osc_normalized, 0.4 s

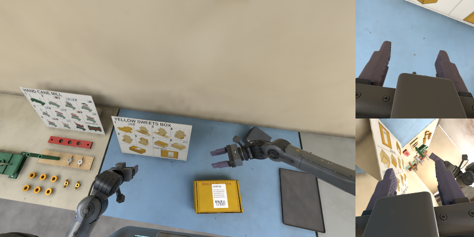R 299 -168 215, -25 86 -44, -87 0 50, 60. L 213 250 201, 26 3 -97, 12 -99 0, 70. Base. Camera 215 5 944, 36 4 -93, 10 -99 0

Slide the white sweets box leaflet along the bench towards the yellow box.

[-0.001, -0.005, 0.004, 0.000, 0.000, 0.000, -0.28, 0.000, 0.000, 0.000, 0.000, 0.000, 0.000, -0.49, 0.000, 0.000, 0.000]
